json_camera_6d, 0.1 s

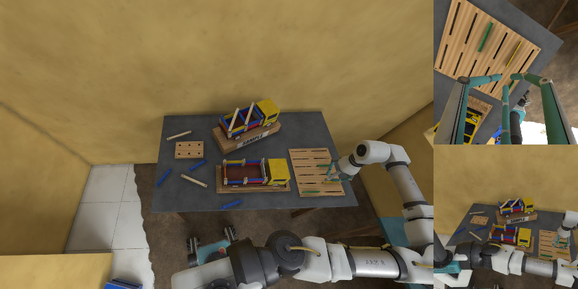R 573 170 941, -1 50 87, 2 87 -50, 23, tips 0 -18 199, 16 9 200, -16 9 199. Base. Camera 1812, -1 -50 -87
{"arm": {"position": [0.573, 0.170, 0.941], "rotation": [1.000, -0.017, 0.018, 0.023, 0.867, -0.498], "gripper": 0.023, "thumb": [0.000, -0.018, 0.199], "index": [0.016, 0.009, 0.200], "middle": [-0.016, 0.009, 0.199]}, "base": [0.000, 0.000, 0.000]}

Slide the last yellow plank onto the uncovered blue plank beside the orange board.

{"arm": {"position": [0.620, 0.185, 0.972], "rotation": [1.000, -0.021, 0.010, 0.023, 0.869, -0.495], "gripper": 0.023, "thumb": [0.000, -0.018, 0.199], "index": [0.015, 0.009, 0.199], "middle": [-0.016, 0.009, 0.199]}, "base": [0.000, 0.000, 0.000]}
